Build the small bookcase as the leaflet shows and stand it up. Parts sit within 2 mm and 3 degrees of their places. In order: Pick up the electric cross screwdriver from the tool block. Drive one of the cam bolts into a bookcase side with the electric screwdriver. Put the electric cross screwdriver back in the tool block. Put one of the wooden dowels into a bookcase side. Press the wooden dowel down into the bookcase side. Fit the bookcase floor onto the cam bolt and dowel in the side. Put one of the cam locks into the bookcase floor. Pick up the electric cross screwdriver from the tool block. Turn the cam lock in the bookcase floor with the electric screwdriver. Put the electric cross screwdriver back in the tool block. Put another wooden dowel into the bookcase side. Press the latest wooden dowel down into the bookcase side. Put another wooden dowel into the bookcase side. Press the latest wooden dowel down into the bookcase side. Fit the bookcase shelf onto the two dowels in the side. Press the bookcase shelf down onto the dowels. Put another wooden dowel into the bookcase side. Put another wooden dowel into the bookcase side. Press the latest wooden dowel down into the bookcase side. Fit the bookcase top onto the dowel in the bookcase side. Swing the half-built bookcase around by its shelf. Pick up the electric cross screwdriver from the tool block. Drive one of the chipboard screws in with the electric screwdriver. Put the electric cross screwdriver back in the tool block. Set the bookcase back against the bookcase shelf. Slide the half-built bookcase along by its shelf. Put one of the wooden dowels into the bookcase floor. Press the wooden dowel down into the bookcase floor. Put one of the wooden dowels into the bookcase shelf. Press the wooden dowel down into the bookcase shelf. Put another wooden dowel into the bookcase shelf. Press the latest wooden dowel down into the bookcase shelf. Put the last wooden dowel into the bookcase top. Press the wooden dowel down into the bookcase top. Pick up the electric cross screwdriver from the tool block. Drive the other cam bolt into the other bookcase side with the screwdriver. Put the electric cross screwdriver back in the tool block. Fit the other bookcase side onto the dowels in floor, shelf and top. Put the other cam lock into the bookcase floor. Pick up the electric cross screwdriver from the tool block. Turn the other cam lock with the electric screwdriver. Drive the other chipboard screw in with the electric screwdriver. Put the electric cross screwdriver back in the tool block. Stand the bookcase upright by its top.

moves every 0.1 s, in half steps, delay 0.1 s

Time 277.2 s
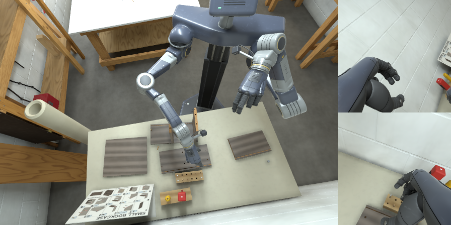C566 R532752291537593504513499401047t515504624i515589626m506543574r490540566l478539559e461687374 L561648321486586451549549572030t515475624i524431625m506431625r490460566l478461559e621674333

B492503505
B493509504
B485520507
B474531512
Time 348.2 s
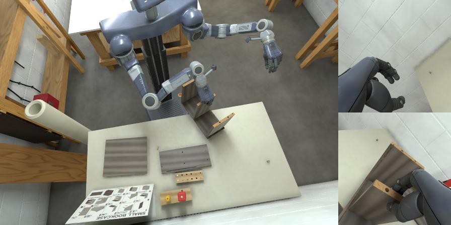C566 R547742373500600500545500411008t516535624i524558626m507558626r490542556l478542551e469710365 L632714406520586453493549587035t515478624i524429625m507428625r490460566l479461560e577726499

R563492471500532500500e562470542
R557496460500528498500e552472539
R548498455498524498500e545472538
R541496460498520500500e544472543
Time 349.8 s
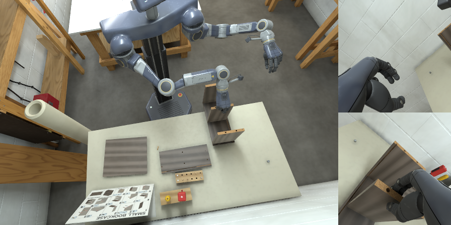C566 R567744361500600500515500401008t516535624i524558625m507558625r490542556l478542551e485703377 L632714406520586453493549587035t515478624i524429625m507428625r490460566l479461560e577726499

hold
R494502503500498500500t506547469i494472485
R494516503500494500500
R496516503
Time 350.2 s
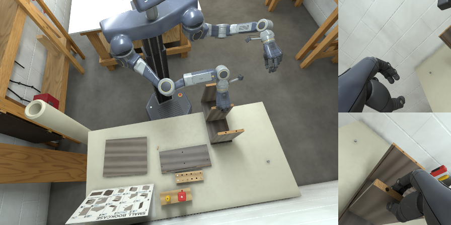C566 R567746361499600500516500401008t516535624i524558626m507558625r490542556l478542551e484705377 L632714407520586453493549587035t515478624i524429625m507428625r490460566l479461560e577726499

R496506501
R494504501
R494506501
hold
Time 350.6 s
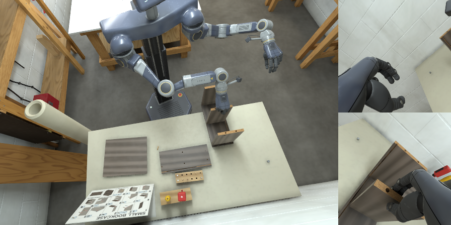C566 R567749361500600499518499402008t516535624i523558625m507557625r490542556l478542551e483706377 L632714407520586453493549587035t515478624i524429625m507428625r490460566l479461560e577726499

R496502503
hold
hold
R494516501502498500500t504539480i496479490m498480489
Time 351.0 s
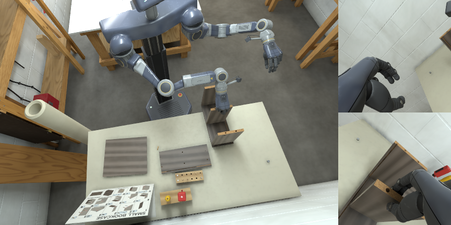C566 R567749361500600499517499402008t516534624i523558625m507557625r490542556l478542551e484706377 L632714407520586453493549587035t515478624i524429625m507428625r490460566l479461560e577726499

R494522501t501514496i499492498m499493497
Rt500499500i499501500m500501500
Rt499499499i499502500m500503500
Rt499498499i499503499m500503500
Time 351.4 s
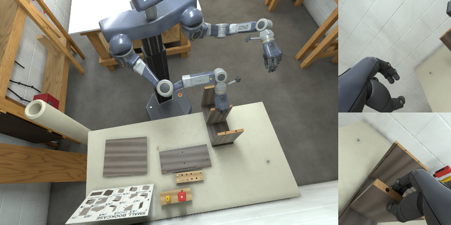C566 R566751361500600500518500402012t516532624i524559626m506559625r490542556l478542551e483707377 L632714407520586453493549587035t515478624i524429625m507428625r490460566l479461560e577726498

R497500504t500497499i499504500m500504500e502492500
R495476505t500490500i499511500m500511500r501497504l501498503
R496450503i500509500r500498507l501497505
R496438501t499495501r500499505l500499503
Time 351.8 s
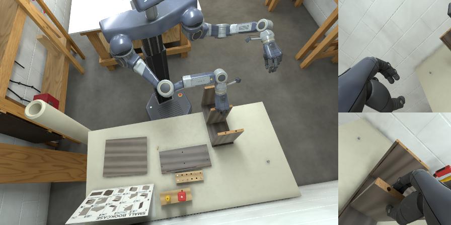C566 R567748361500600500518500402026t516525624i523566625m507566625r490541558l478541552e483704376 L632714407520586453493549587035t515478624i524429625m507428625r490460566l479461560e577725498

R496442503r500500502l501498503
R496464501r500500502l501499503
Rt500501500
R496498501r500500502
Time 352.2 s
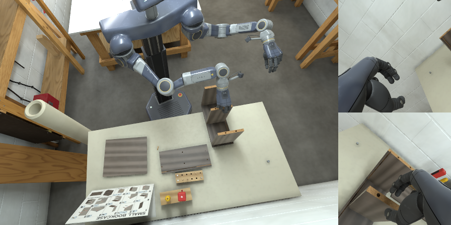C566 R567739361500600500518500402033t515522625i523570625m507571625r490540563l479538557e484701376 L632714407520586453493549587035t515478624i524429625m507428625r490460566l479461560e577725499

Rr500500502l500500502
Rr500500502
Rr500500502
R496500503
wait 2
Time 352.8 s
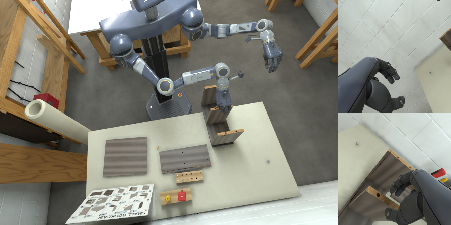C566 R566739361500600500518500402033t515523624i523570625m507571625r490540566l479538559e484701376 L632714407520586453493549587035t515478624i524429625m507428625r490460566l479461560e577725499

hold
Rt500499500i500502501
Rt500492501i500511502m499505501r500499505l500500501
Rt500480502i499523502m499517503r499501525l501498514
Rt500471500i498530499m498528502r497527550l499510538
Rt500473497m498528499r497556549l494542547
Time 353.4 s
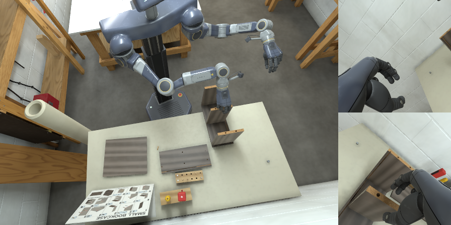C566 R566739361500600500518500402071t515504626i523593627m506587628r489542594l480536577e484701376 L632714407520586453493549587035t515478624i524429625m507428625r490460566l479461560e577725499

Ri498513497m498519498r499557529l492562529
Rm499509498r500541506l494551506
Rr500519498l499525494
Rr500510498l500511495
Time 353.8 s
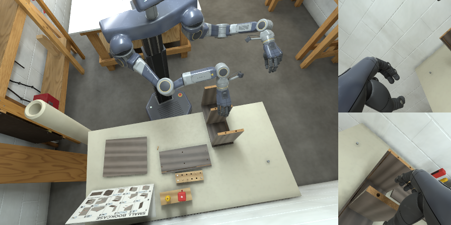C566 R566739361500600500518500402096t515488623i521606624m504606626r488603623l472598605e484701376 L632714407520586453493549587035t515478624i524429625m507428625r490460566l479461560e577725498

Rr500504499
hold
Rl500501499
hold
hold
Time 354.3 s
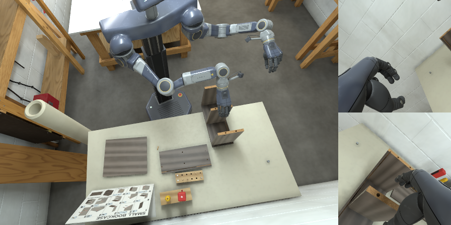C566 R566739361500600500518500402096t515488623i521606624m504606625r488607622l472603603e484701376 L632714407520586453493549587035t515478624i524429625m507428625r490460566l479461560e577725498

hold
hold
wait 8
R478490483500502500500t500511501i500489501m500494500r500493500l500493503 L473498492e496520486
R456480459500504500500t500517501i500484501m500488500r500488500l500489505 L447498481e489536477
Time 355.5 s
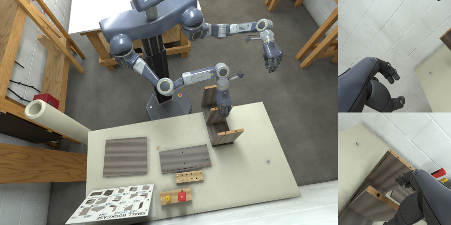C566 R565738360500600500518500402096t515490623i521603625m504605625r488605622l473599605e483701374 L631714406520586453493549587035t515478624i524429625m507428625r490460566l479461560e577727498

R440472441500506500500t500515501i500486501m500488500r500488500l500489504e455496452 L427498469e484544470
R430470433500506500500t500511500i500490500m500488500r500488500e449492448 L419498466e482536474
R428470429500506500500i500495500m500490500r500495500 L428498471
R430470429500506500500i500497500m500495500r500495500 L445498479
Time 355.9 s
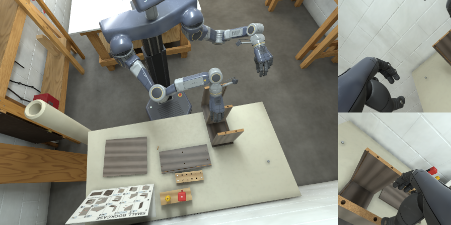C566 R551732346500600500513500401066t515507624i521586625m504589625r488590622l473588609e471700363 L615714399521586453493549587035t515478624i524429625m507428625r490460566l479461560e573735493

R434476426500506500500t500502500m500500499r500496500 L470500490
R439482419500506500500t500507500i500497500m500500499 L490500499
R440486415500508500500t500501500i500501500m500499500e454492472
R440488413500508500500t500499500i501500500m500497501e454488474
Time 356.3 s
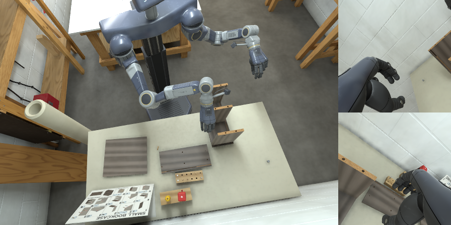C566 R538728328500600500508500400060t515512624i521585626m504587625r488586622l473588609e460700356 L612714398520586453493549587035t515478624i524429625m507428625r490460566l479461560e572736492

R436490416500506500500i500501500
R431492420500506500500m500499500
R425498425500506500500
R424502427498506500500
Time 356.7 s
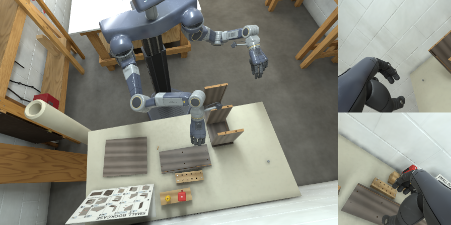C566 R523727310500600501504501400062t515509624i521586626m504585625r488586622l473588609e448700352 L612714398520586453493549587035t515478624i524429625m507428625r490460566l479461560e572736493

R422504430498506500500e442500486
R418504432500506500500
R415508439500506500500
R412512445500508498500
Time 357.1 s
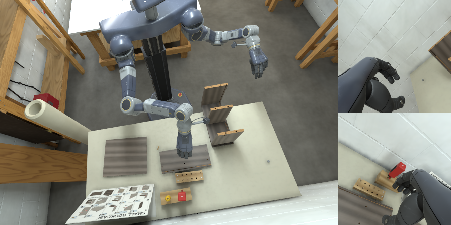C566 R506728295499600501499501400062t515509624i521586626m504585625r488586622l473588609e436701349 L612714398520586453493549587035t515478624i524429625m507428625r490460566l479461560e572736493

R409516450500508500500
R409518452498506500500e440514502
R409522454498506500500e442512504
R409524452500506500500e446514507
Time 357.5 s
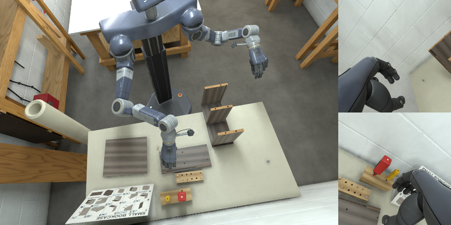C566 R486733284500600500494500400062t515509624i521586626m504585625r488586622l473588609e423705349 L611714398520586453493549587035t515478624i524429625m507428625r490460566l479461560e572736493

R412528449500506500500e459514508
R416534447500506500500e465514509
R420538446500508500500e475512507
R424538448e479510507
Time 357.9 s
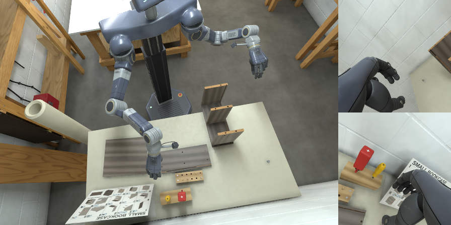C566 R468740272500600501489501401062t515509624i521586626m504585625r488586622l473588609e414708351 L611714398520586453493549587035t515478624i524429625m507428625r490460566l479461560e572736493

R436530456498504500500e486506504
R449522468498504500500e492504503
R474512483e498500500
hold
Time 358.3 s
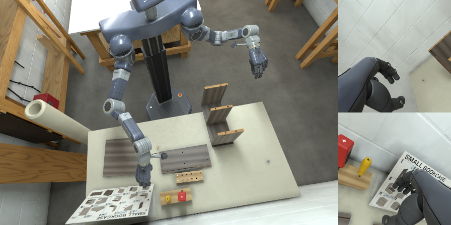C566 R457746265500600501487501401062t515509624i521586626m504585625r488586622l473588609e412709352 L611714398520586453493549587035t515478624i524429625m507428625r490460566l479461560e572736493

R498496502
hold
R498498502500502500500
hold
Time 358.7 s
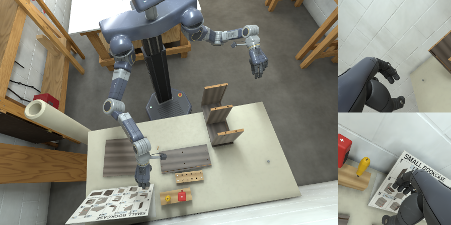C566 R457745265500600500486500401062t515509624i521586626m504585625r488586622l473588609e412708352 L611714398520586453493549587035t515478624i524429625m507428625r490460566l479461560e572736493

B503499504
B513495514
B526491528
B536487540
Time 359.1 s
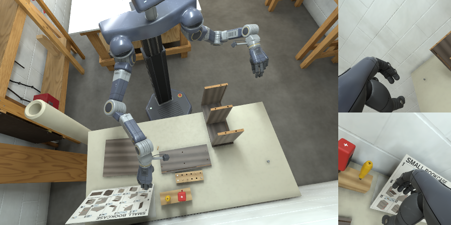C566 R466744260500600500490500400062t515509624i521586626m504585625r488586622l473588609e417708344 L614713400522585453490550586035t515478624i524429625m507428625r490460566l479461560e572736491

B542485547
B543485547
B538488541
B527491530
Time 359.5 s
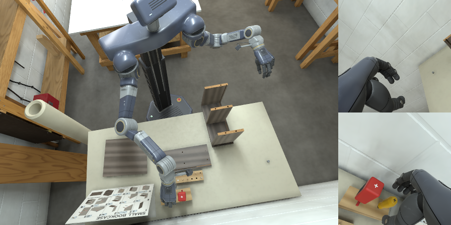C566 R496747240499600501504501400062t515509624i521586626m504585625r488586622l473588609e436708319 L624714398528586458478549584035t515478624i524429625m507428625r490460566l479461560e568736486

B513495516
hold
hold
hold
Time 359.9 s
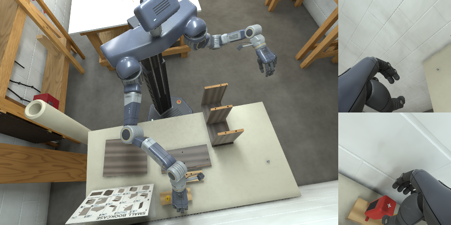C566 R501745239500600500507500400062t515509624i521586626m504585625r488586622l473588609e439709315 L625714402530586458475550583035t515478624i524429625m507428625r490460566l479461560e567736486

hold
hold
hold
hold
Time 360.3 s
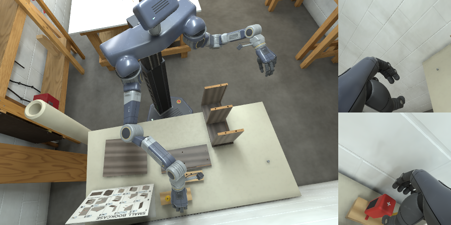C566 R502746239499600501507501400062t515509624i521586626m504585625r488586622l473588609e440708315 L626714400529586458475549584035t515478624i524429625m507428625r490460566l479461560e568736486

hold
hold
R498502502
R496524501500502500500
